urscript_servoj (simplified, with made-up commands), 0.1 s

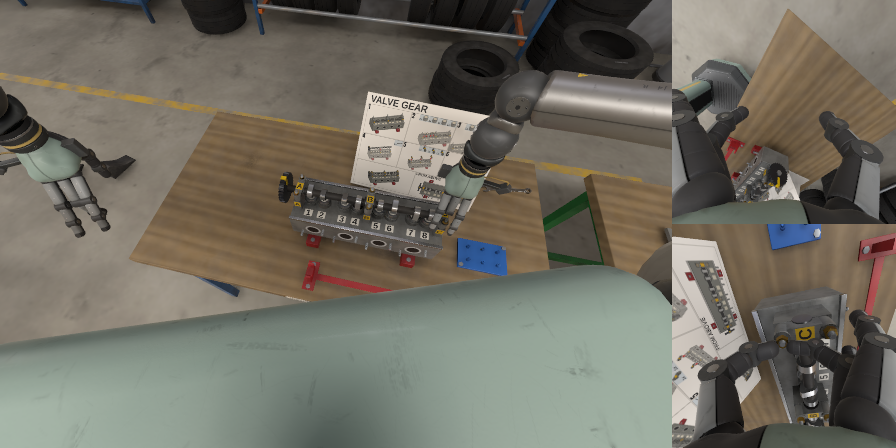R joints 90 66 -107 116 -75 -7 -15, 427 -344 192, -1 0 -100, -90 44 1, 7, tips 0 -14 129, 23 78 144, 0 10 130, -23 79 145. L joints 123 65 -129 99 -80 11 -50, 490 452 315, 0 1 -100, 99 16 0, 83, tips 0 52 145, 23 -102 130, 0 -49 146, -23 -102 129. Torso joints 858. Base. Camera 116 -7 783, 44 -6 -90, -13 -99 0
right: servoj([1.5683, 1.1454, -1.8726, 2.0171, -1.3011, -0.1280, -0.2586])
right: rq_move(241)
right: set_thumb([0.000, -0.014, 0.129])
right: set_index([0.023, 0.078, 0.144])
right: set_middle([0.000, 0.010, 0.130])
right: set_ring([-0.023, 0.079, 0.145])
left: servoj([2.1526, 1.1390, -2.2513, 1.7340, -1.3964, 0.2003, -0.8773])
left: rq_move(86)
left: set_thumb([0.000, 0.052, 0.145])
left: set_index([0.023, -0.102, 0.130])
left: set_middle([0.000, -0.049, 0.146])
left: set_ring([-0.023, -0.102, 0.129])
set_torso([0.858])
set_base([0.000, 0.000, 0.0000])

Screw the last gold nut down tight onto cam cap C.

right: servoj([1.5403, 1.1501, -1.8382, 2.0138, -1.3127, -0.1312, 0.0839])
right: rq_move(255)
right: set_thumb([0.000, -0.013, 0.128])
right: set_index([0.023, 0.078, 0.145])
right: set_middle([0.000, 0.008, 0.129])
left: servoj([2.1532, 1.1394, -2.2510, 1.7350, -1.3969, 0.2002, -0.8769])
left: rq_move(85)
left: set_ring([-0.023, -0.102, 0.130])
set_base([0.000, 0.000, -0.0001])
